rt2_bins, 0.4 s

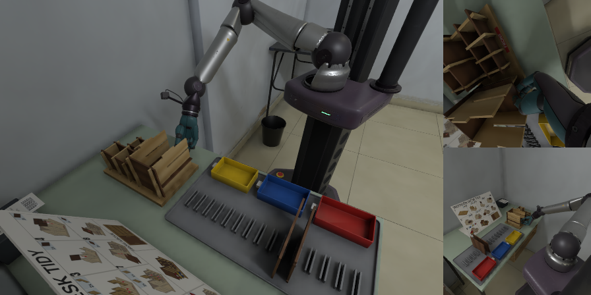R 570 -184 65, 74 63 -24, -6 -29 -96, 0, tips 17 48 120, 21 63 126, 3 60 125, -10 40 66, -21 39 59. Base. Camera 767 361 558, -44 -61 -66, -79 61 -5

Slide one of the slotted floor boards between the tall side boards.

0 128 128 128 128 128 128 208 124 107 137 128 136 130 128 135 129 128 128 128 128 128 128 128 128 128
